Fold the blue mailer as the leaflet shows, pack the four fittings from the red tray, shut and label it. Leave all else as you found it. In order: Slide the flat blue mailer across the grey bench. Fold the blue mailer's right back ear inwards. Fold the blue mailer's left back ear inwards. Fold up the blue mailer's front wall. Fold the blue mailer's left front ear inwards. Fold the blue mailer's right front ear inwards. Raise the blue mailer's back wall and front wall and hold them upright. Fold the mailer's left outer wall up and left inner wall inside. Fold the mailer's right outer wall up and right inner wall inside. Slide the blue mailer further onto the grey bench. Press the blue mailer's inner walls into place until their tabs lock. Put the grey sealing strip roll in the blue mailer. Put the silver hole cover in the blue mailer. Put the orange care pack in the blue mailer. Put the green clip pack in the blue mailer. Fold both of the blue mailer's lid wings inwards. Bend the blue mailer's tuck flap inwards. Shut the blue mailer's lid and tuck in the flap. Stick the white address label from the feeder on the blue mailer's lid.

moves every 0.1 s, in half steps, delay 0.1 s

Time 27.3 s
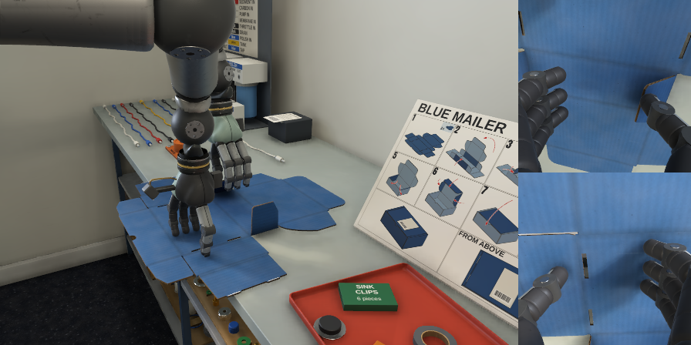C522 R469608434495600500447498585077t500453645i523546647m500547647r477545646e482501372 L483592475511598483449520584074t500546645i523454646m500454647r477454647e409498513

Rm500499500 L429458524
L450476514
Rm500498500
Rt500502500i500499500m500500499r500501501
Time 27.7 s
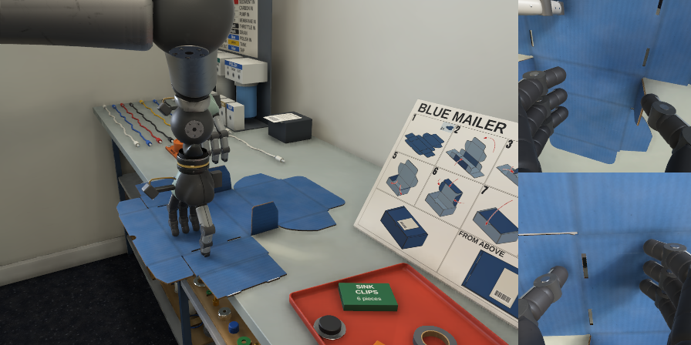C522 R469608434496600499447498585077t500452646i523546647m500547647r477544647e482501372 L471582480513597479450525583075t500547645i523454646m500454647r477454647e396494525

Rt500506499i500497500m500498499r500498500
Rt500508499i500496500m500498500r500497500
hold
Rt500504500i500499500m500498500r500498501 L499500502
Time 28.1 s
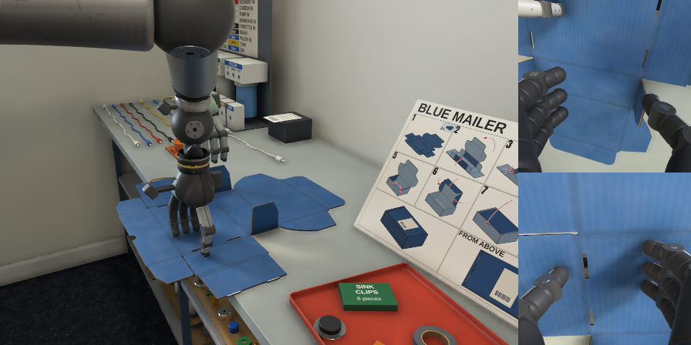C522 R469608434496600499447498585073t500454645i523544647m500545646r477545646e482501372 L471582480512597479450524583075t500547645i523454646m500454647r477454647e397494525

Rt500501500 L499502502
Rt500499500i500501500r500500501
Rt500498500i500502500m500500501 L500500500
hold
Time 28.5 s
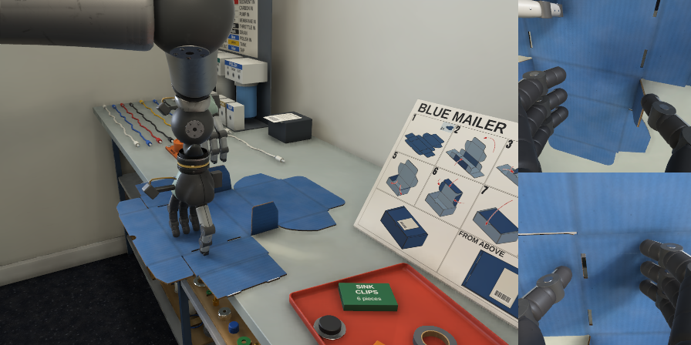C522 R469608434496600499447499585070t500457645i523543647m500544646r477544645e482501372 L471582481512597479450524583075t500547645i523454646m500454647r477454647e396494525

Rm500501500
R512502502498504495500t500498500i500501500r500501501 L489502494499492497500t500497500i500504500m500503500r500503500
R529484508504508488500t500496500i500502500m500502500r500502501 L468506483497478496500t500493500i500507500m500507500r500506500
R548478520506508485500t500495500i500503500m500503500r500503501 L451508477496468495500t500490500i500510500m500510500r500509500
R559488533506504485500t500495500i500503500m500503500 L445506476495466493500t500490500i500505500m500511500r500511500e455518531
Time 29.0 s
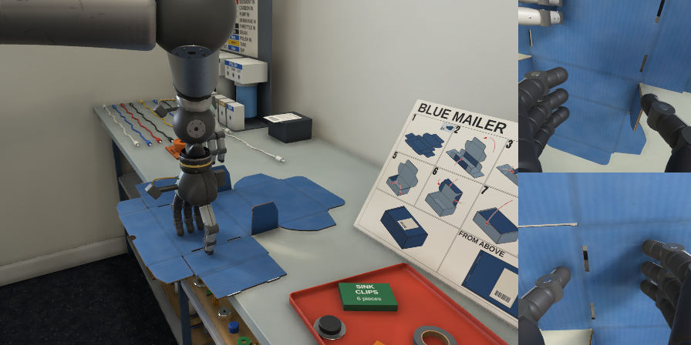C522 R473607435499600501449499586072t500455645i523545647m500545646r477545646e482500372 L468583479515597479444526579071t500545645i523457646m500456647r477456647e393495528

R551508531506500489500 L442508477495466493500t500495500i500505500m500505500r500505500e457514527
R529526517503500495500 L445510476495466493500t500496500i500505500m500504500r500505500
R510526503i500501500e495516513 L448508475495466493500t500494499m500503500r500503499
R506520497e496506512 L448508478492466494500t500499500i500501500m500501500r500502500
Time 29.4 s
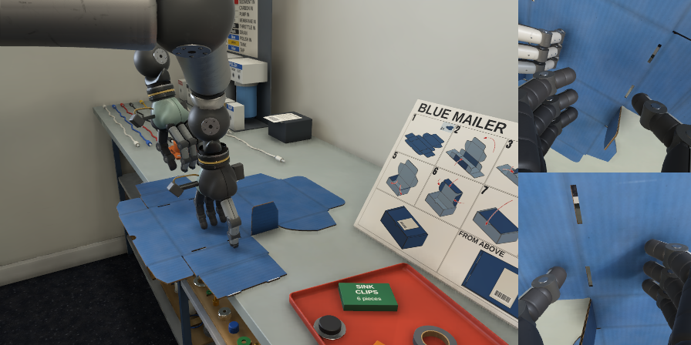C522 R483608442506600504450499587079t500451645i523546646m500547646r477547647e481501374 L456585474525595481427532560054t500537645i523464647m500465647r477465647e383499534

Ri500502502 L449516476494466495500t500497500i500502500m500502500r500502500
R504518497i500502502 L450524474495466493500t500501500i500501500m500501500r500501500
L455530470497466492500
Ri500503503 L455534465498466490500t500501500
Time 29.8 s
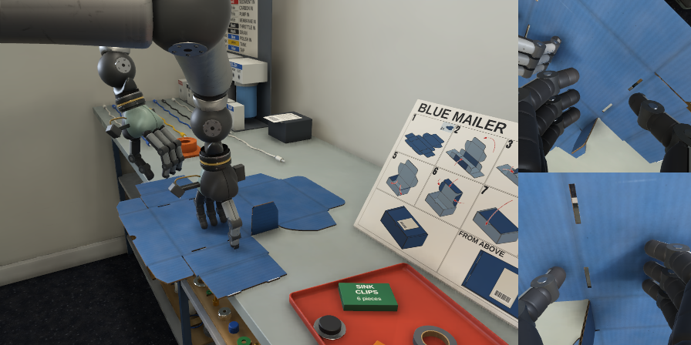C522 R483608442505600505450498587079t500450644i523546645m500547646r477547647e481501374 L445588469535592485416538537049t500534645i523467647m500467647r477467647e376504537

Rt500500501 L456536464499468488500
Ri500504503 L453538464498466490500r500499500
L455536465498466490500
Ri500505502 L453538464498466490500
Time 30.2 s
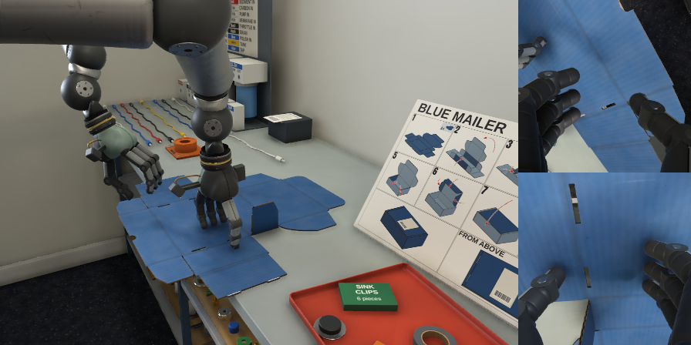C522 R483608442504600506450497586080t500450645i523546646m500547646r477547647e481501374 L435596462545589494412545514050t500535645i523467647m500467647r477467647e377513535

L466534471498474490500
Ri500506502 L483528485498486490500e501532485
L494528495500494491500e473526504
Ri500506502 L496526498500496491500e456524511
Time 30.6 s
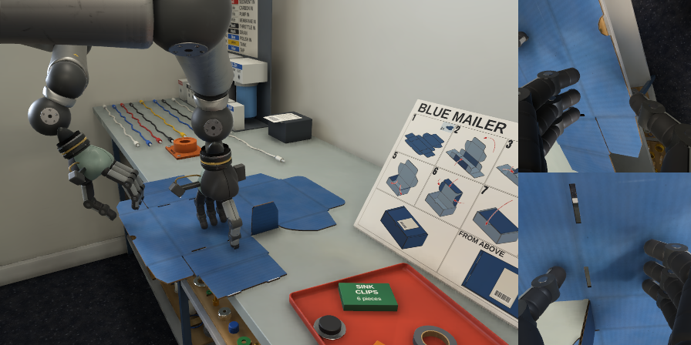C522 R483608442504600505450498586079t500451645i523546646m500547646r477547647e481501374 L428603456552586502415552496050t500535645i523467647m500467647r477467647e382523529

L496526495500496491500e459512515
Ri500507502 L502520501500496491500e477488515
L524508515501498489500
Ri500508502 L538498522501500489500
